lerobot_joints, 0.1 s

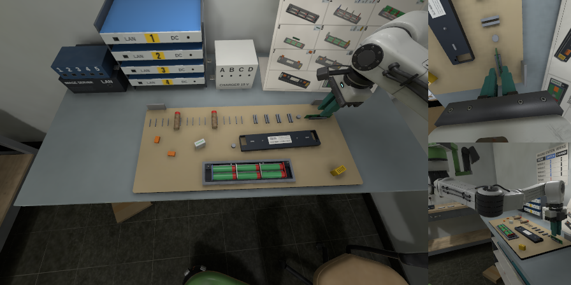R joints 43 75 -89 94 75 -92 120, 906 -28 56, 0 0 -100, 94 35 0, 15. Torso joints 433. Base. Head 18 65. Camera 500 214 472, 40 13 -91, 31 -95 0
{"j1.pos": 43.1, "j2.pos": 74.9, "j3.pos": -88.9, "j4.pos": 93.8, "j5.pos": 75.0, "j6.pos": -91.9, "j7.pos": 119.9, "grip.pos": 16, "t1.pos": 433.1, "forward.pos": 0.0, "left.pos": 0.0, "turn_left.pos": 0.0, "pan.pos": 18.2, "tilt.pos": 65.0}

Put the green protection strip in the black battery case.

{"j1.pos": 42.9, "j2.pos": 74.3, "j3.pos": -90.4, "j4.pos": 93.1, "j5.pos": 74.2, "j6.pos": -90.4, "j7.pos": 119.7, "grip.pos": 16, "t1.pos": 433.1, "forward.pos": 0.0, "left.pos": 0.0, "turn_left.pos": 0.0, "pan.pos": 18.1, "tilt.pos": 65.0}
